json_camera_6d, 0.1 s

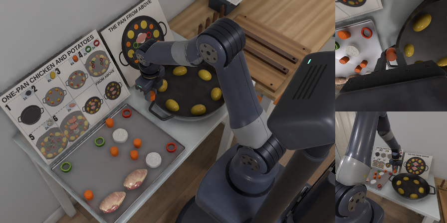R -62 -63 1379, -2 56 83, 60 -66 46, 28. Base. Camera 2072, 1 -56 -83
{"arm": {"position": [-0.062, -0.063, 1.379], "rotation": [-0.801, -0.502, 0.326, 0.598, -0.656, 0.460], "gripper": 0.028}, "base": [0.000, 0.000, 0.000]}

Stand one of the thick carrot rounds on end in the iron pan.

{"arm": {"position": [-0.036, -0.089, 1.409], "rotation": [-0.822, -0.481, 0.306, 0.570, -0.677, 0.465], "gripper": 0.025}, "base": [0.000, 0.000, 0.000]}
